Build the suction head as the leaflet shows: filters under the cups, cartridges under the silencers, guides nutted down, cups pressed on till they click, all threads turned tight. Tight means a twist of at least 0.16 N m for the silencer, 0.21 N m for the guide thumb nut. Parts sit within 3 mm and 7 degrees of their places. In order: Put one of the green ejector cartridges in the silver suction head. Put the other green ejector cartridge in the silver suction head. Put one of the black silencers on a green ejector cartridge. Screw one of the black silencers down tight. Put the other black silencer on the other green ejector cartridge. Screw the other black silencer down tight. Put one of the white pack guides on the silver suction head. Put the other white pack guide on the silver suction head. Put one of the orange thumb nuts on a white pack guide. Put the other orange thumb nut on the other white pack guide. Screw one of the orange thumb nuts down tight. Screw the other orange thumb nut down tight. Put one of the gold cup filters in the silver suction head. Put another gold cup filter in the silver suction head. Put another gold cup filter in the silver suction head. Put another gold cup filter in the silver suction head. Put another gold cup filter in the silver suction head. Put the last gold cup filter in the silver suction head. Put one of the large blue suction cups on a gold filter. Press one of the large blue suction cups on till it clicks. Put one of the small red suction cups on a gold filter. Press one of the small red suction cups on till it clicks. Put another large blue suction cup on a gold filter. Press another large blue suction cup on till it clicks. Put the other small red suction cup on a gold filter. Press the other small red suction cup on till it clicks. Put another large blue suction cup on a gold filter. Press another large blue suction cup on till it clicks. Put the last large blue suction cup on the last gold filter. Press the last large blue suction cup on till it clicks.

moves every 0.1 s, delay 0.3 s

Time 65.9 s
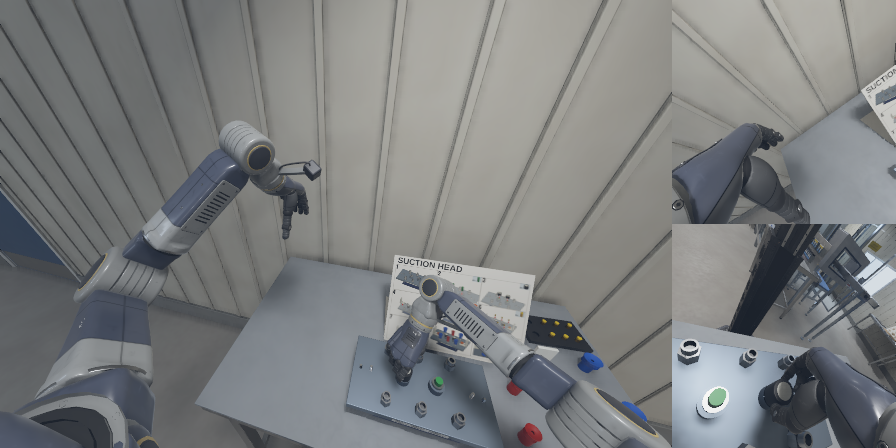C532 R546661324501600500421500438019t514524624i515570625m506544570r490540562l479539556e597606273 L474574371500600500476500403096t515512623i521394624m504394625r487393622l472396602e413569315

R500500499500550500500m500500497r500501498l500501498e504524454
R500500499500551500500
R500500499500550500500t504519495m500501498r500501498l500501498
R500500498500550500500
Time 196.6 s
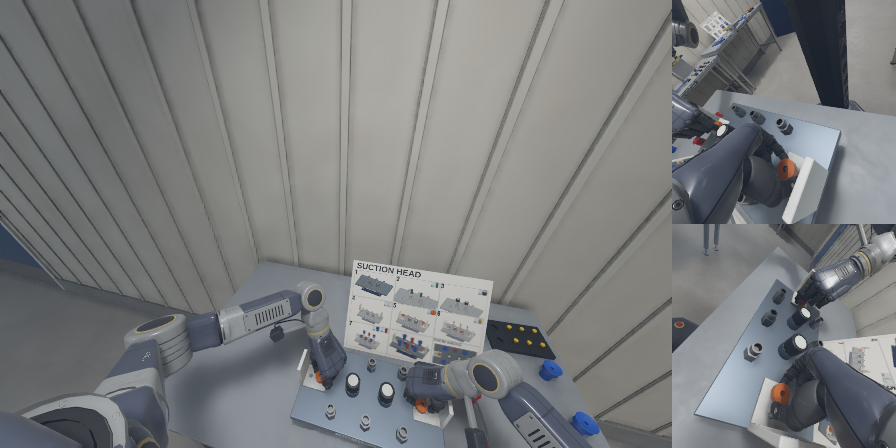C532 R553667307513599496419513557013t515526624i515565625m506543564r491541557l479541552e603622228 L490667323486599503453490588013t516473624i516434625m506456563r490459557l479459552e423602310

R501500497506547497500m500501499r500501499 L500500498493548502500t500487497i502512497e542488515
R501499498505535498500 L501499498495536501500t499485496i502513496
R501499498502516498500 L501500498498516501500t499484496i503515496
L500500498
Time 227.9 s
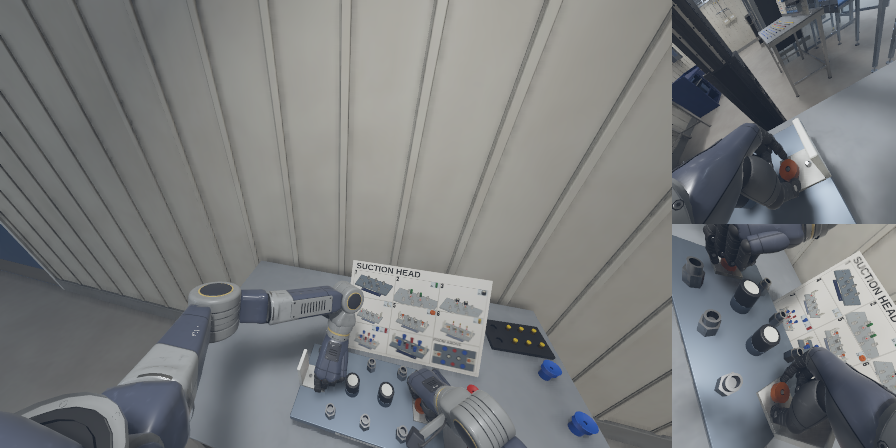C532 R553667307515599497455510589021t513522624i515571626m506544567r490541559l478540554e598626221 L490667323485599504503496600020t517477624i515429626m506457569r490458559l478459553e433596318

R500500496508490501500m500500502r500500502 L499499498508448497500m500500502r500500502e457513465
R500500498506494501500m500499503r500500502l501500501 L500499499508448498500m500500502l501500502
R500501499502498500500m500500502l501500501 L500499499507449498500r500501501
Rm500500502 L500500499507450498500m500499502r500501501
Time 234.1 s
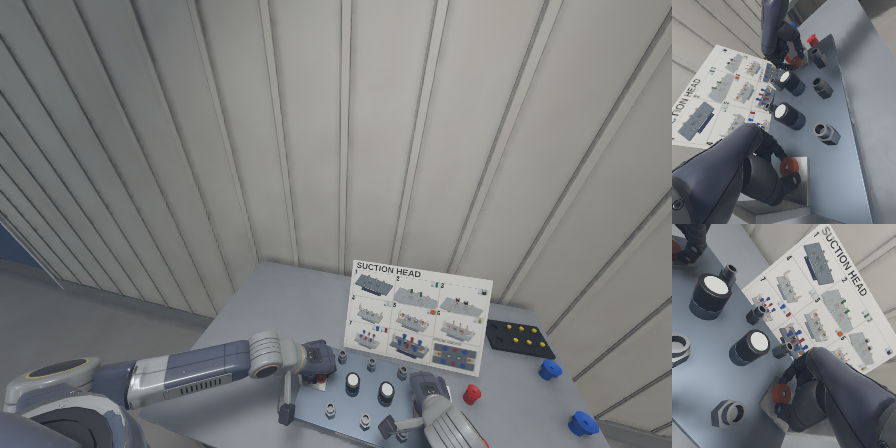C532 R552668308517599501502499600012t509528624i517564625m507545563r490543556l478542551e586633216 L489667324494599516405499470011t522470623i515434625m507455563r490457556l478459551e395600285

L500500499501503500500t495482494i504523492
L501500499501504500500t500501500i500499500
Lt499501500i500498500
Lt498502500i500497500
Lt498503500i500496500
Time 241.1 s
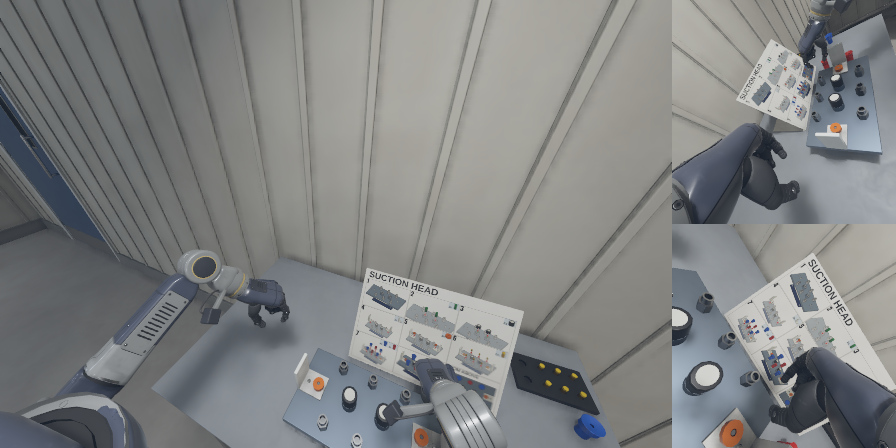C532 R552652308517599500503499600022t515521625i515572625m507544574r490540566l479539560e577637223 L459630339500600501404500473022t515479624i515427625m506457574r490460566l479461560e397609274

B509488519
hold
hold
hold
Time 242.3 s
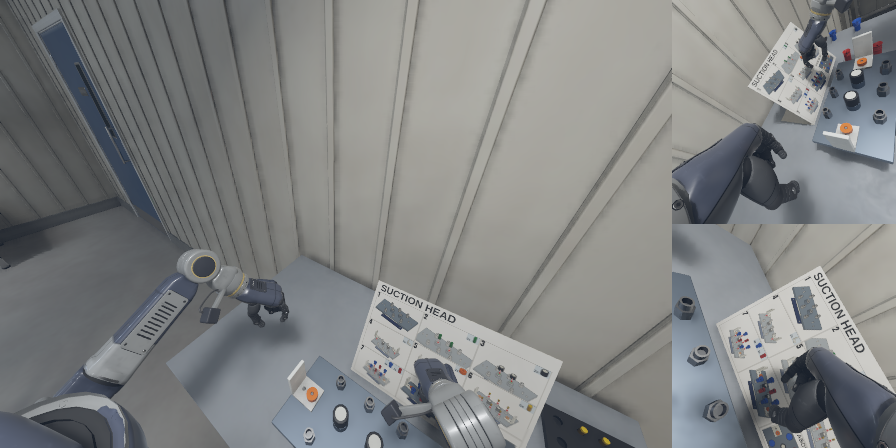C532 R552652307517599500503499600022t515521625i515572625m507544574r490540566l479539560e575637219 L458630339500600500404500473022t515479624i515427625m506457574r490460566l479461560e396608275

R533486490500497502500t500505499i500496499m499500500r500500499l500500499
R543483487499493503500t499496501i499503501m500500501e521489483
R547481486498491504500r500500501l500500501e518489482
R547480486499491504500e519487484
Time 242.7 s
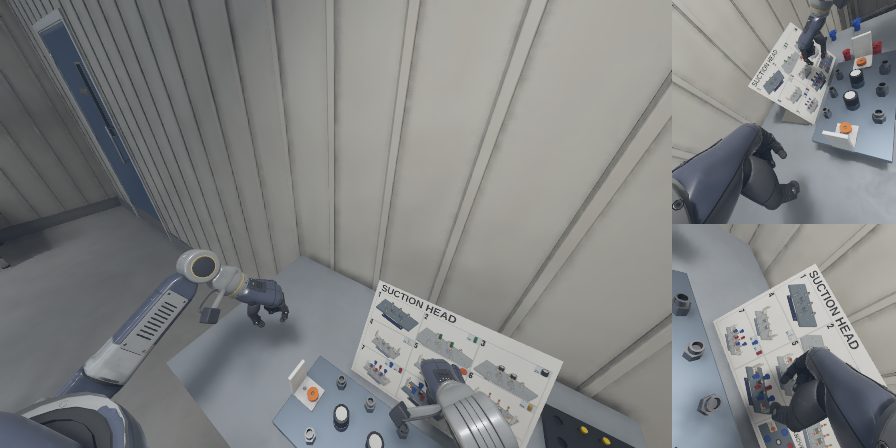C532 R558650306517599500503499600007t516531623i516563624m507544573r490540565l479539559e582634216 L459630339500600500404500473022t515479624i515427625m506457574r490460566l479461560e396608275

R546480486499491504500
R545481486499491504500
R545481486499490505500
R546482486499490505500
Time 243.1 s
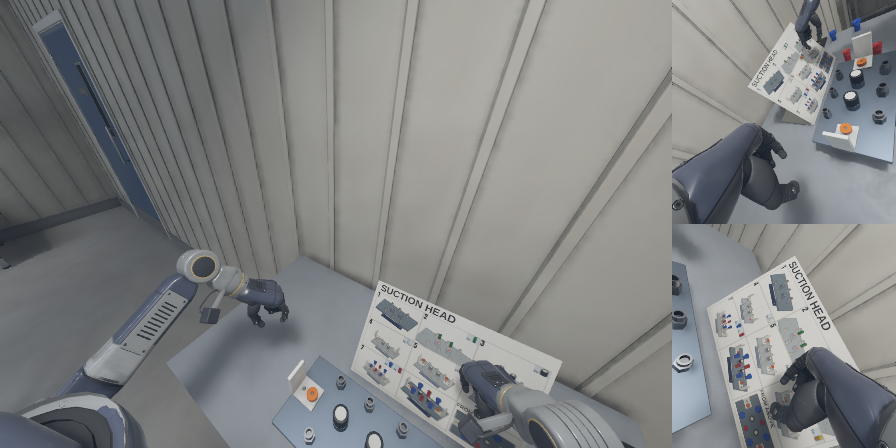C532 R576642301512599500491501600017t515525624i515569626m507544574r490540566l479539559e588631210 L458630339500600500404500473022t515479624i515427625m506457574r490460566l479461560e396608275

R548488487500491504500
R548497488500491504500
R546510489500493504500
R543521491500495503500
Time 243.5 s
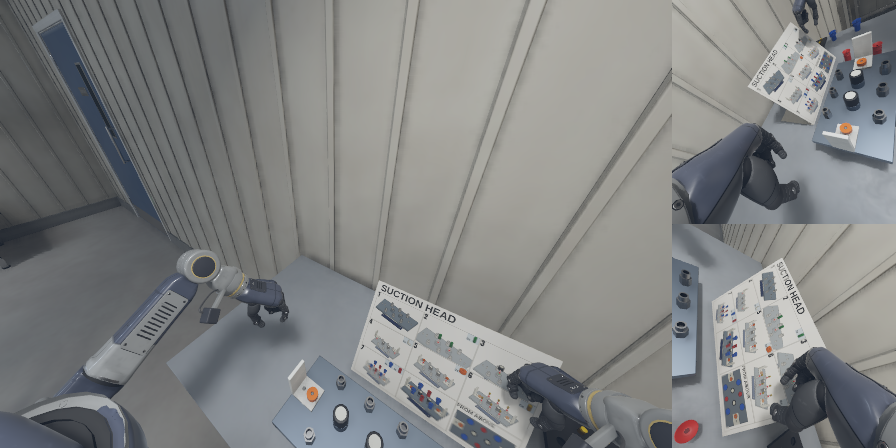C532 R596634295506600500477502597018t515524624i515569626m507544575r490540566l479539560e598622205 L458630339500600500404500473022t515479624i515427625m506457574r490460566l479461560e396608275

R540529493500497501500e503497499
R537533495e503498500
R537535495
R536534494
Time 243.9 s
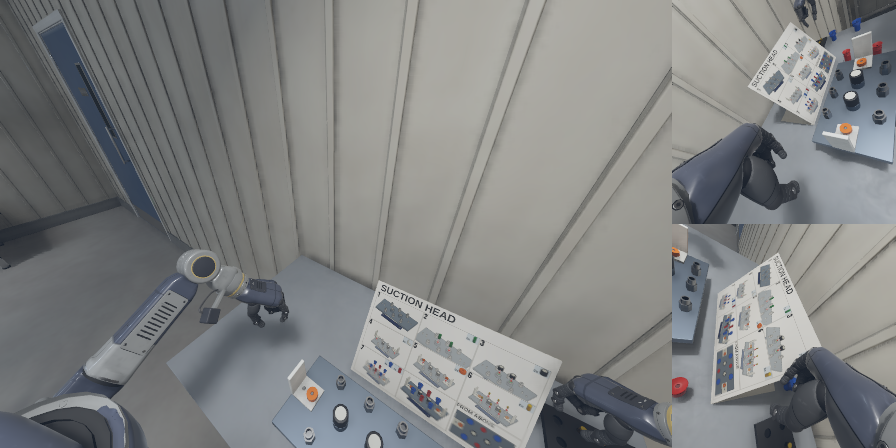C532 R619639291499600500466500594018t515524624i515569626m507544575r490540566l479539560e603618203 L458630339500600500404500473022t515479624i515427625m506457574r490460566l479461560e396608275

R536534494
R535535496
R531538499
R525539502
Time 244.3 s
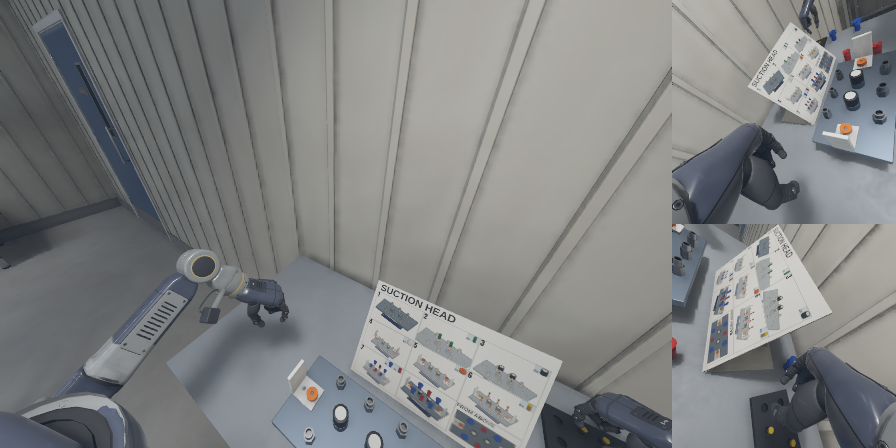C532 R636655289499600500465499594018t515524624i515569626m507544575r490540566l479539560e604617206 L458630339500600500404500473022t515479624i515427625m506457574r490460566l479461560e396608275

R515534502e506498514
R506525501
R501513500500500499500
hold
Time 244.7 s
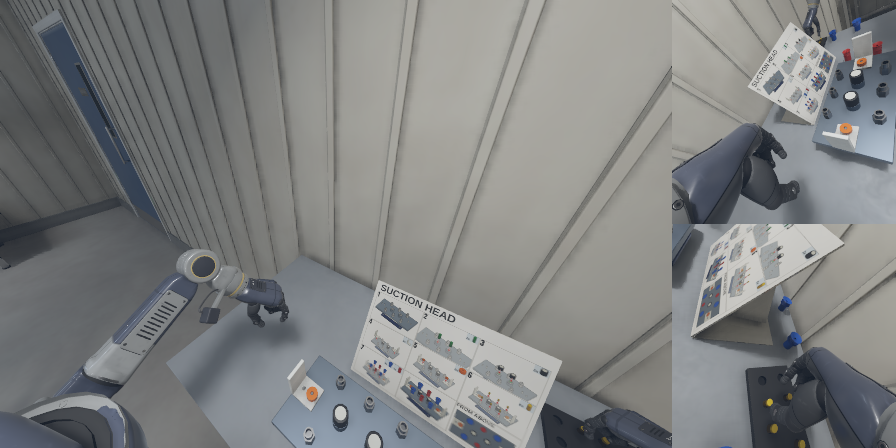C532 R648672289499600500465500594018t515524624i515569626m507544575r490540566l479539560e607617213 L458630339500600500404500473022t515479624i515427625m506457574r490460566l479461560e395608275

hold
hold
hold
hold
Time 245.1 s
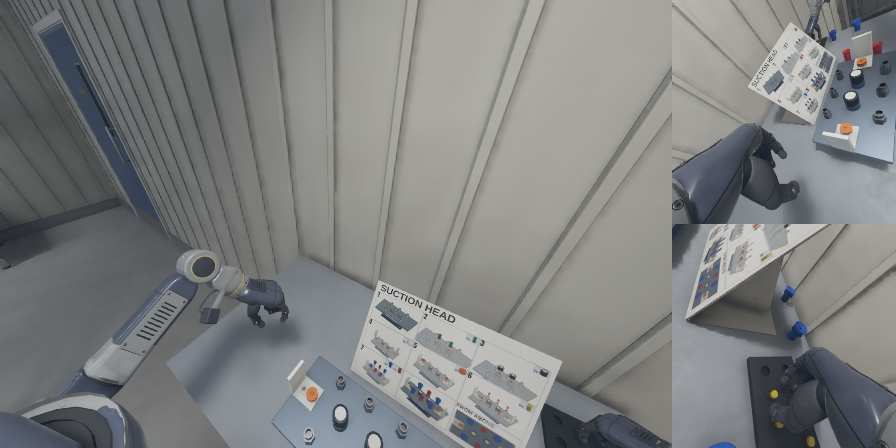C532 R649677290500600500465500594018t515524624i515569626m507544575r490540566l479539560e607617214 L458630339500600500404500473022t515479624i515427625m506457574r490460566l479461560e396608275

hold
R498499500
hold
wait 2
R500509499t500506500i500494500
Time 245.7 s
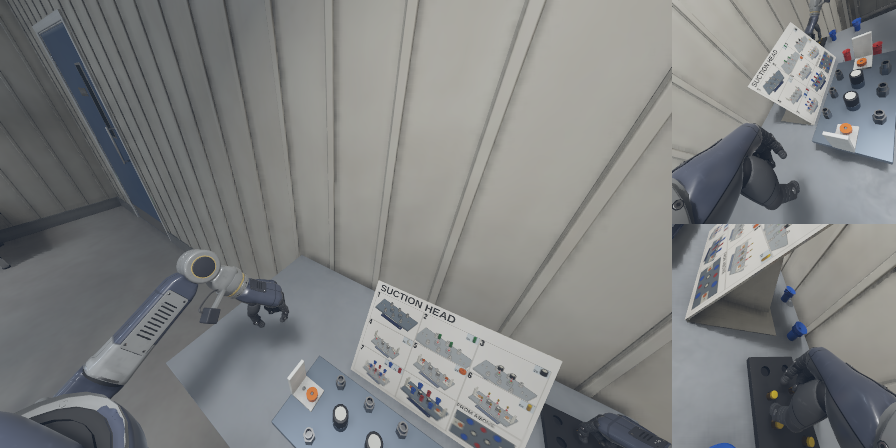C532 R649677290500600500465500594018t515524624i515569626m507544575r490540566l479539560e607617214 L458630339500600500404500473022t515479624i515427625m506457574r490460566l479461560e396608275

R500518499
R499514500t500506500i500493500
Rt501505500i501493500
Rt500504500i501493500
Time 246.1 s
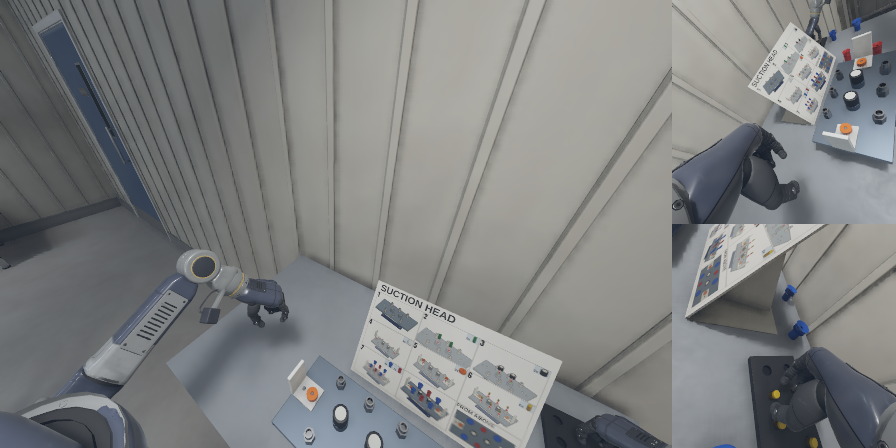C532 R649681290500600500465500594011t515528625i515565626m507544575r490540566l479539560e607618215 L458630339500600500404500473022t515479624i515427625m506457574r490460566l479461560e396608275

Rt500504500i501493500
Rt500505500i501493500
Rt500503499i500496499
Rt501507497i501492496m500500498r500500498l500500499
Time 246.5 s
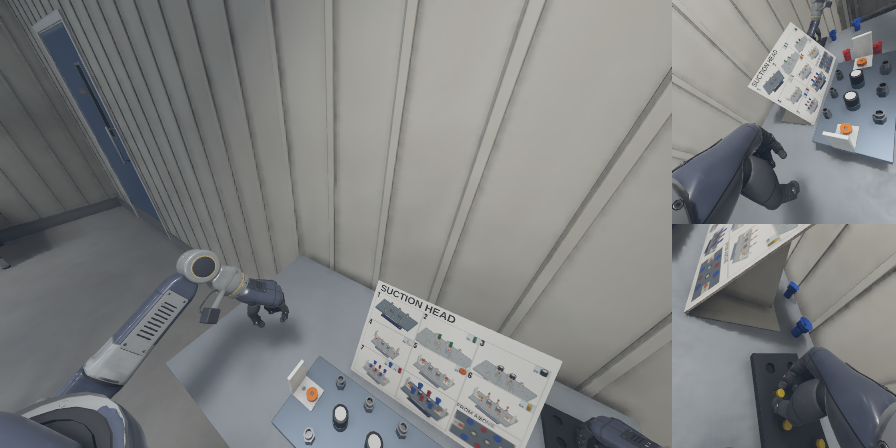C532 R649682290500600500465500594004t515533625i516558626m507544575r490540566l479539560e606618215 L458630339500600500404500473022t515479624i515427625m506457574r490460566l479461560e396608275

R500498499t501512495i502487494m500500497r500500497l500500497
R500488499t502514495m500500497r500500497l501500497
R500475499500499500500t502514496i503487495m500500497r500500497
R499461499500493500500i502487495m500500497r500500497l501501498
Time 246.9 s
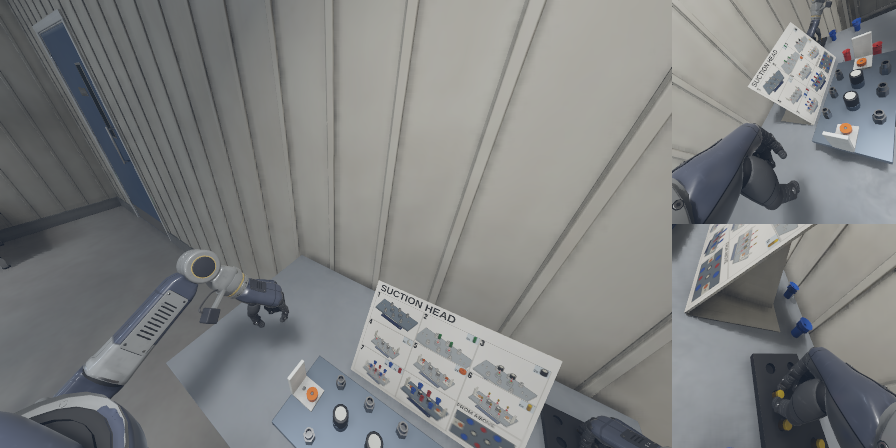C532 R649682290500600500465500594001t515533624i516556626m507544573r490540565l478539558e606618215 L458630339500600500404500473022t515479624i515427625m506457574r490460566l479461560e396608275

R498451499500486500500m500500497r500500497l501500498e518480498
R494448499500484500500m500500497r500500497l500500498e519478498
R486451499500483500500m500500497r500500497l500500498e514482498
R472463498500483501500e505491496
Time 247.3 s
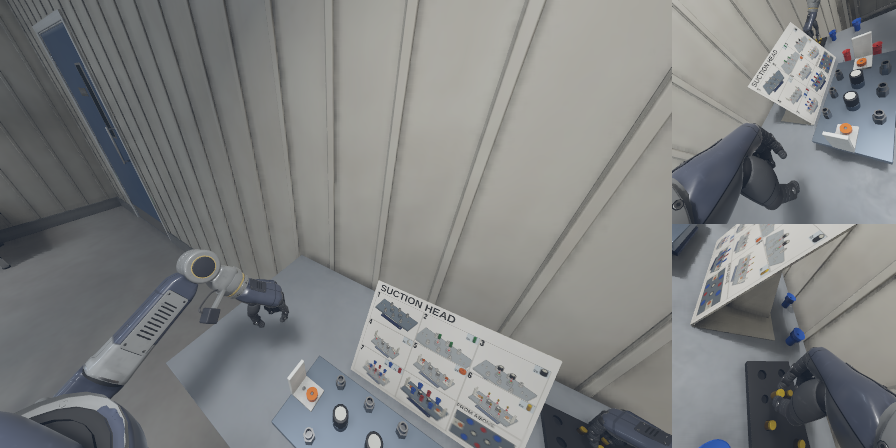C532 R649666290501600500455500589000t515534624i516556626m507544569r490540561l479540555e611613213 L458630339500600500404500473022t515479624i515427625m506457574r490460566l479461560e396608275

R458477496500483501500m500500497r500501498l500501498e497501493
R449489496500484501500e491508492 L499500499
R446496496500484500500e489511493
R446500496500483500500m500501498r500501499l500501499e489512495
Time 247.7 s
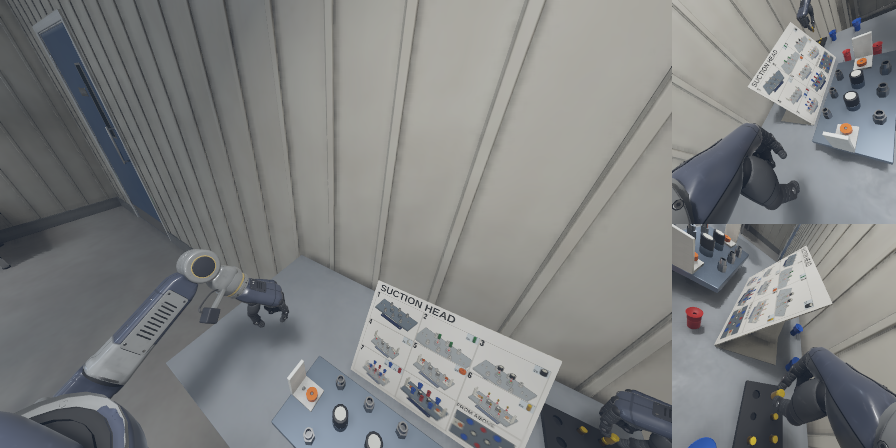C532 R637650289501600500434500575001t515534624i516556626m507544566r490540558l479540553e613610211 L458630339500600500404500473022t515479624i515427625m506457574r490460566l479461560e395608275

R447501496500483501500e490511498
R447500496499484501500e491510500
R446500497500484501500r499501499e491509502
R446500497500483501500e492509504
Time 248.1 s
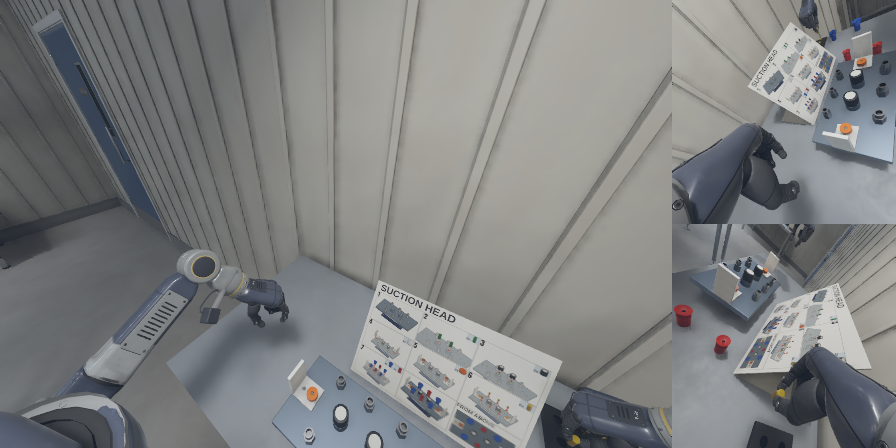C532 R617649288501600500419501558001t515534624i516556626m507545563r490541557l478541552e609613208 L458630339500600500404500473022t515479624i515427625m506457574r490460566l479461560e396608275

R447500496500483501500e494508506
R447500496500484501500e495508508
R447499496500484500500e496507511
R447500496500483500500e497506514
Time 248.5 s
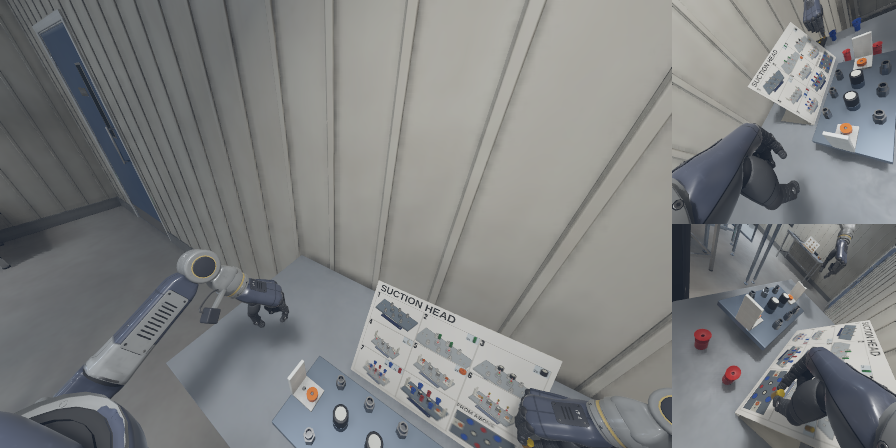C532 R590649286501600500406500533001t515534624i516556626m507545563r490542556l478542551e604619209 L458630339500600500404500473022t515479624i515427625m506457574r490460566l479461560e396608275

R447500496500483501500e498506518
R448499496500484501500e499505522
R448499496500484500500
R447500496500484500500
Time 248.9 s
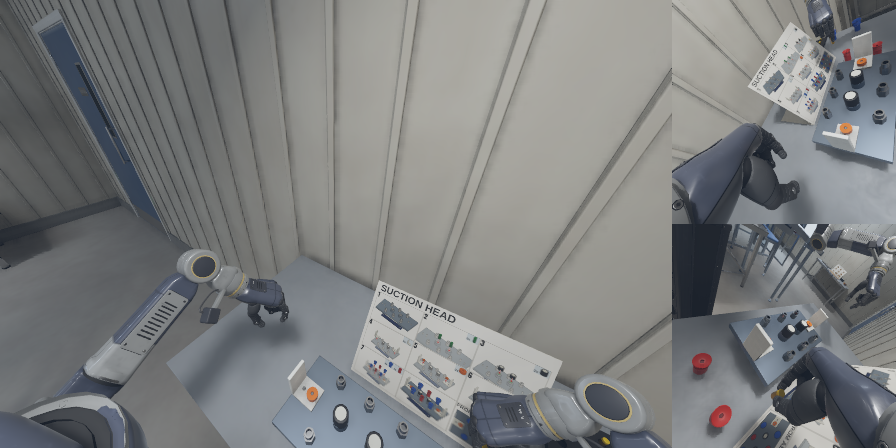C532 R567649285501600500400501508001t515534624i516556626m507545563r490542556l478542551e603621215 L459630339500600500404500473022t515479624i515427625m506457574r490460566l479461560e396608275

R447500496500484501500
R447500496500484501500
R448500496500484501500
R448499496500483501500
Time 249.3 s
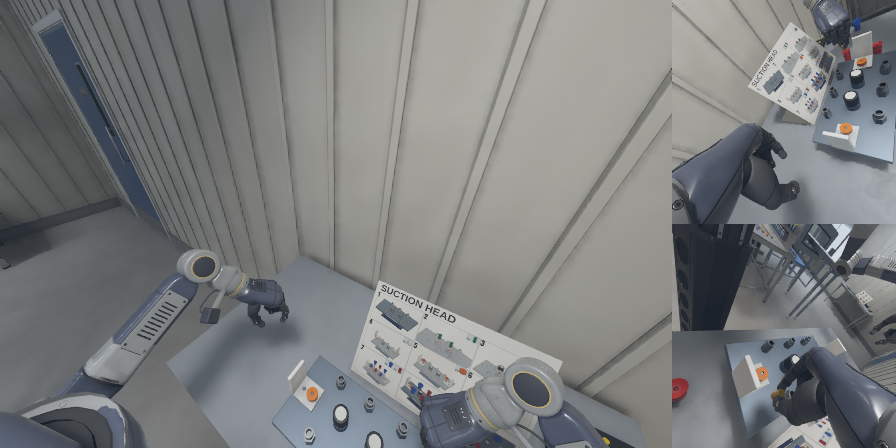C532 R543649283501600500401501483001t515534624i516556626m507545563r490542556l478542551e602624228 L459630339500600500404500473022t515479624i515427625m506457574r490460566l479461560e396608275

R448500496501483500500
R447502496501484501500e479495550
R450504496500485501500
R464509497501488501500
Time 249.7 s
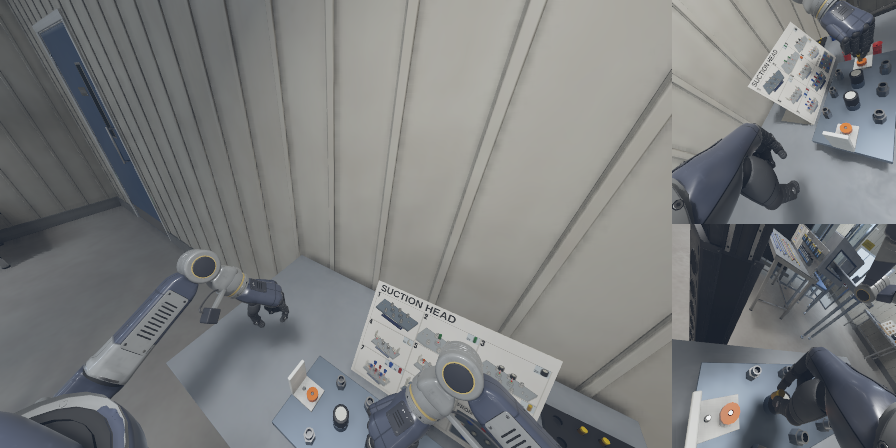C532 R520650282501600500409501458001t515534624i516556626m507545563r490542556l478542551e595624249 L459630339500600500404500473022t515479624i515427625m506457574r490460566l479461560e396608275

R480514498501493501500
R493510498500497501500
R499503498
hold
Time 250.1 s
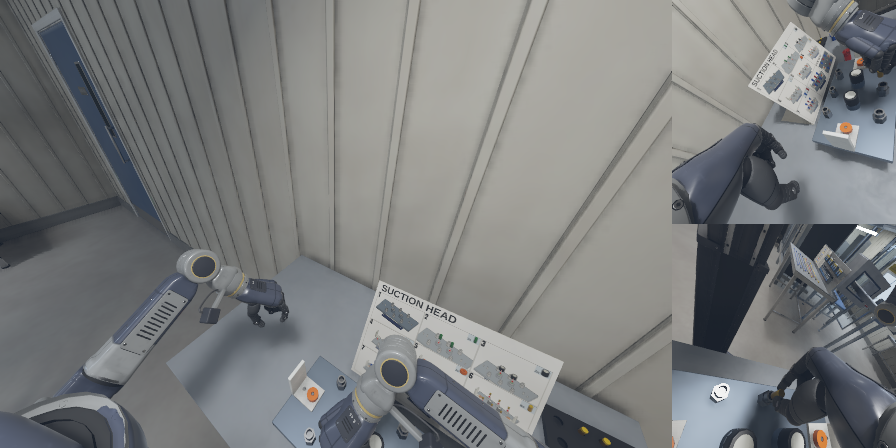C532 R504653280501600500418501442001t515534624i516556626m507545563r490542556l478542551e587622263 L459630339500600500404500473022t515479624i515427625m506457574r490460566l479461560e396608274

hold
hold
hold
hold
